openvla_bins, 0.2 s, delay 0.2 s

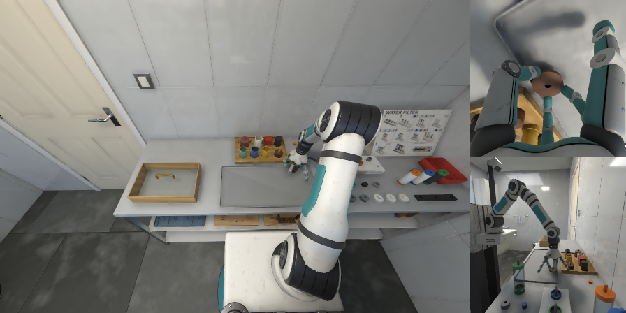R 360 68 963, 0 64 77, -97 18 -15, 50, tips 0 -33 146, 99 -32 140, 20 27 146, -20 27 146, -100 -33 140. Base. Camera 821, 0 -64 -77

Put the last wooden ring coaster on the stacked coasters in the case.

114 101 135 128 144 147 58 128 128 128 128 128 128 128 128 128 128 128 128 128 128 128 128 128 128
